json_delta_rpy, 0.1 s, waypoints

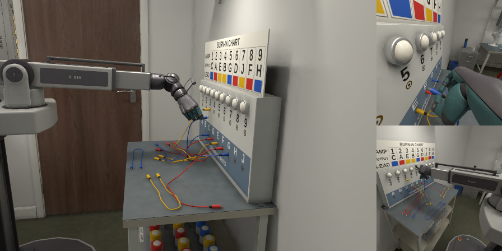R 772 -122 210, 58 -7 -81, -11 -99 1, 0, tips 18 38 104, 19 56 103, 7 33 70, -8 29 64, -17 31 56. Base. Camera 398 -1246 469, 26 94 -23, 97 -26 2

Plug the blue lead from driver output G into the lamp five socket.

{"arm": {"position": {"x": 33.9, "y": 4.2, "z": 10.5}, "rotation": {"roll": 0.0, "pitch": -1.1, "yaw": 3.2}, "thumb": {"thumb_x": 2.7, "thumb_y": 18.8, "thumb_z": -14.0}, "index": {"index_x": 3.0, "index_y": -14.8, "index_z": -10.5}, "middle": {"middle_x": -0.1, "middle_y": -0.4, "middle_z": 1.2}, "ring": {"ring_x": -0.3, "ring_y": 0.3, "ring_z": -1.2}, "little": {"little_x": 1.3, "little_y": 0.0, "little_z": 1.6}}, "base": {"forward": -0.1, "left": 0.3, "turn_left": 0.0}}
